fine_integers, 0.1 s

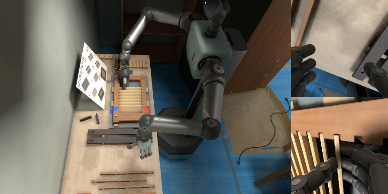R 549 -31 41, 1 55 -83, -1 -83 -55, 0, tips 0 -10 144, 23 8 146, 0 8 146, -23 8 146. L 454 505 135, 0 -1 -100, 36 -93 1, 72, tips 0 46 145, 23 -44 147, 0 -44 146, -23 -44 147. Base. Camera 565 969 1289, -11 -58 -81, -99 7 9
54881,-3061,4076,-25588,126,-134,0,0,-982,14385,2303,761,14606,0,771,14609,-2303,778,14607,45392,50499,13549,30811,5805,-74,7226,0,4643,14476,2303,-4389,14671,0,-4354,14648,-2303,-4421,14670,0,0,0

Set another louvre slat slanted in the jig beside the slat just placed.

54899,-2917,3892,-25589,123,-141,0,0,1424,12982,2303,-575,13991,0,-720,13912,-2303,-580,13989,45397,50493,13548,30814,5806,-74,7220,0,4686,14477,2303,-4459,14663,0,-4388,14650,-2303,-4526,14660,-1,-5,-1
